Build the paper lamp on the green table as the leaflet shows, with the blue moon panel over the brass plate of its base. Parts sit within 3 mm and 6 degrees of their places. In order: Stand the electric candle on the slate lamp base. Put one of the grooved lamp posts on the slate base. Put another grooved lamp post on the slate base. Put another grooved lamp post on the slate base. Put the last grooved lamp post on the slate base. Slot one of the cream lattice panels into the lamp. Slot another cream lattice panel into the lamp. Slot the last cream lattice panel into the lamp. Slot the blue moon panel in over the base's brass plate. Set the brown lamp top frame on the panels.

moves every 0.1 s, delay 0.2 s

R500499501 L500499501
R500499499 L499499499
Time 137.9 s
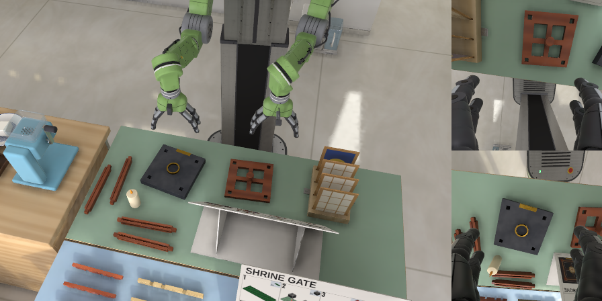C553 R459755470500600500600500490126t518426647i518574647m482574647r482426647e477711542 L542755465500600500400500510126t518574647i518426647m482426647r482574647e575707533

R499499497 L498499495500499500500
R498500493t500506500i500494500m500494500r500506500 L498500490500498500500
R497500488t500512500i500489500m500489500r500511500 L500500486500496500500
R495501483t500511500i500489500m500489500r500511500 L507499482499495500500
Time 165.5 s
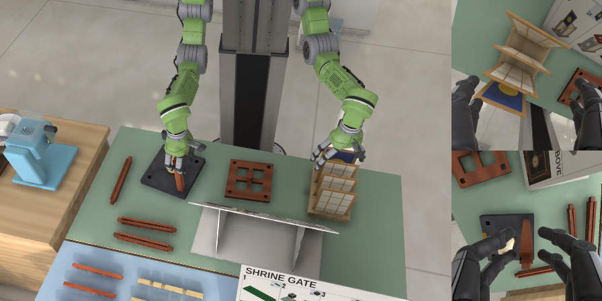C553 R466759433500600500461500408031t518477647i518524646m482524646r482476647e474716508 L590752433500600500403500477126t518574647i518426647m482426647r482574647e577705508

hold
hold
R500495501
R500490501
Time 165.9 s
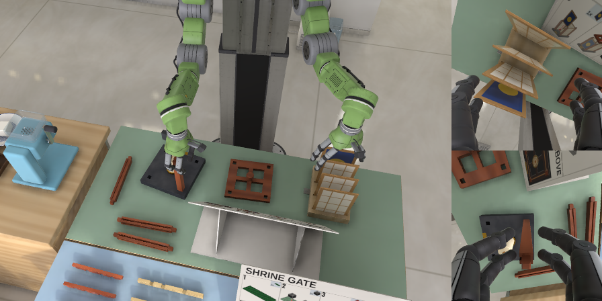C553 R466759433500600500461500408031t518477647i518524646m482524646r482476647e474716508 L590752433500600500403500477126t518574647i518426647m482426647r482574647e577705508

R499482499
R496477497
R489476491500499500500
R483479485500498500500e493479481
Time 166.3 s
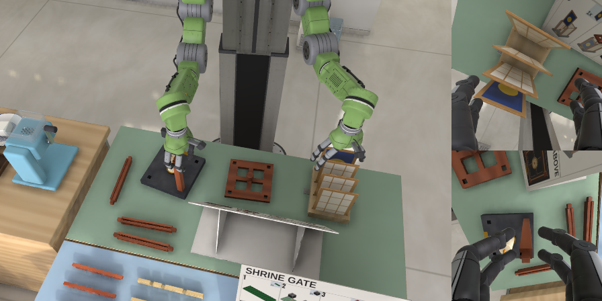C553 R466754433500600500461499408031t518477647i518524646m482524646r482476647e474712506 L590752433500600500403500477126t518574647i518426647m482426647r482574647e577705508

R476492479500497500500e491484476
R471508476500497500500e488494476
R468524476500496500500
R468535478500495500500
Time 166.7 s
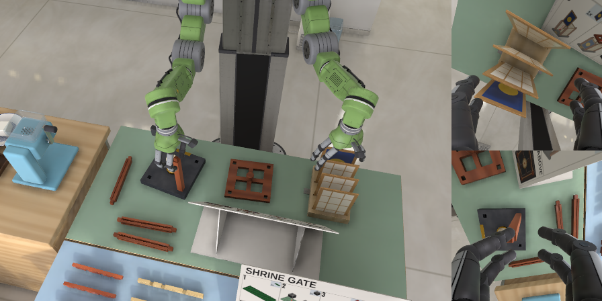C553 R459748426500600500463500407031t518477647i518524646m482524646r482476647e471707499 L590752433500600499403500477126t518574647i518426647m482426647r482574647e577705508

R469544481499495501500
R470548483498496501500
R472548485498496500500
R475546486498496500500
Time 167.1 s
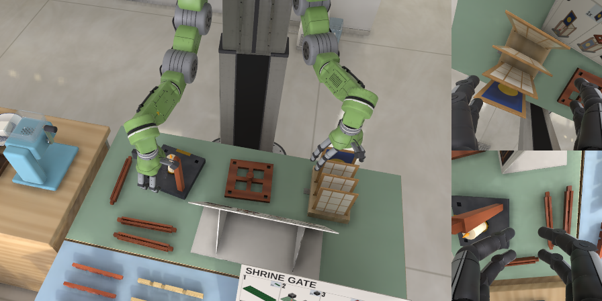C553 R445762416500600502469502405031t518477647i518524646m482524646r482476647e465709489 L590752432500600499403500477126t518574647i518426647m482426647r482574647e577705508

R480539489
R485531492498499501500
R490521495498499501500
R495512498
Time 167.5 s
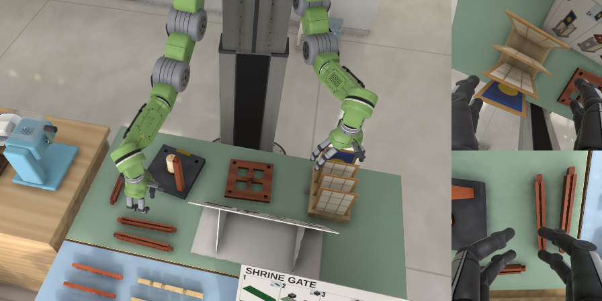C553 R433783409501600502474502403031t518477647i518524646m482524646r482476647e458708480 L590752433500600499403500477126t518574647i518426647m482426647r482574647e577705508

R499506500
hold
hold
hold
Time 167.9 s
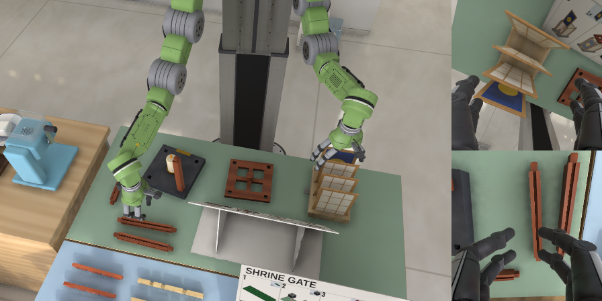C553 R431788408500600500475500403031t518477647i518524646m482524646r482476647e457708478 L590752433500600500403500477126t518574647i518426647m482426647r482574647e577705508

B501500500
B506504500
B516512500
B527520500
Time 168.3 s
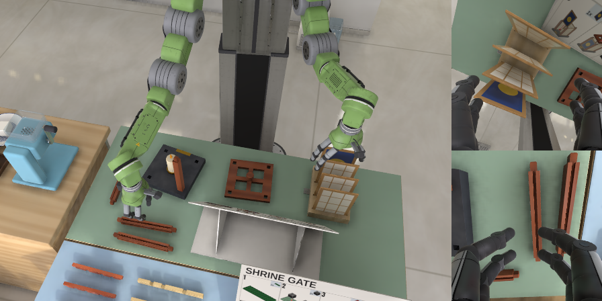C553 R431788408500600500475500403031t518477647i518524646m482524646r482476647e457708478 L590752433500600500403500477126t518574647i518426647m482426647r482574647e577705508

B537526500
B543530500
B545532501
B545532501
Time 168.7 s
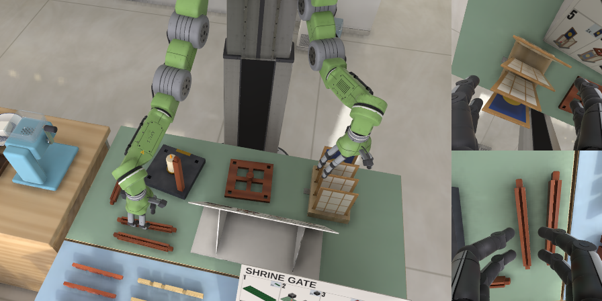C553 R437788397500600499475499403031t518477647i518524646m482524646r482476647e464708467 L596752422500600499403500477126t518574647i518426647m482426647r482574647e584705496

B542529500
B534524500
B525518500
B514510500
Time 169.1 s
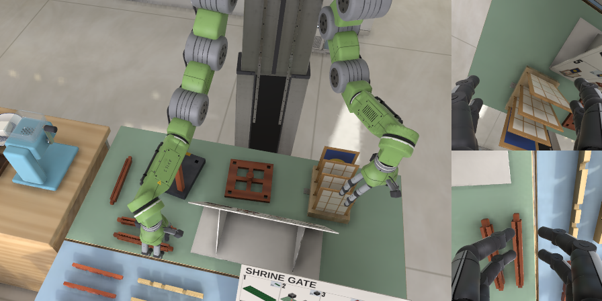C553 R451789372500600500475500403031t518477647i518524646m482524646r482476647e478708443 L610753398500600500403500477126t518574647i518426647m482426647r482574647e598705472

hold
hold
hold
hold
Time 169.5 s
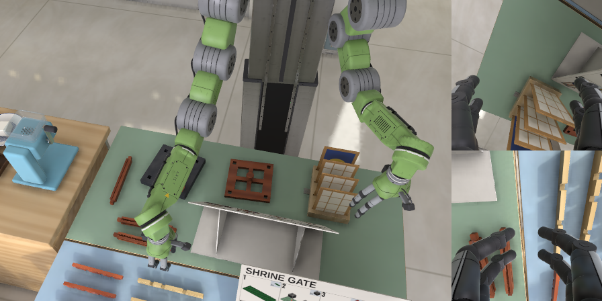C553 R455788367499600500475500403031t518477647i518524646m482524646r482476647e480709439 L613753392499600500403499477126t518574647i518426647m482426647r482574647e600705469

hold
hold
hold
hold
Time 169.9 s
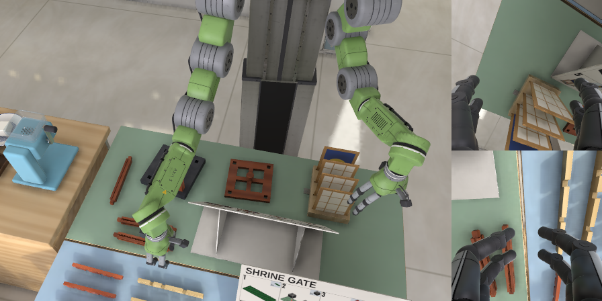C553 R454788368500600500475500403031t518477647i518524646m482524646r482476647e480708439 L612752393500600500403500477126t518574647i518426647m482426647r482574647e600705468

hold
hold
R501501505
R503505509
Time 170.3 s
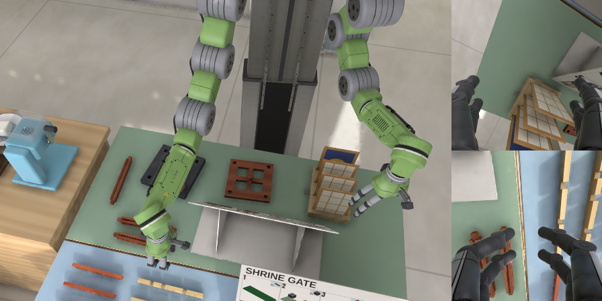C553 R454788368500600500475500403031t518477647i518524646m482524646r482476647e480708439 L613753393500600500403500477126t518574647i518426647m482426647r482574647e600705468

R504510515
R505514519
R505516521
R504515521
